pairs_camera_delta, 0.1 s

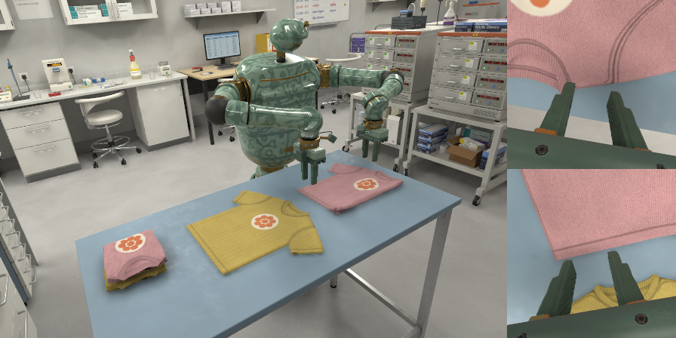R 192 33 1144, 7 90 43, 52 33 -79, 37. L 451 -49 1287, 7 90 43, -52 -34 78, 37. Base. Camera 606, -7 -90 -43

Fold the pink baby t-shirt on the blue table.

R: position x=+1 y=+4 z=+2 | L: position x=+1 y=+3 z=+1 | base forward=+0 left=+0 turn_left=+0.0
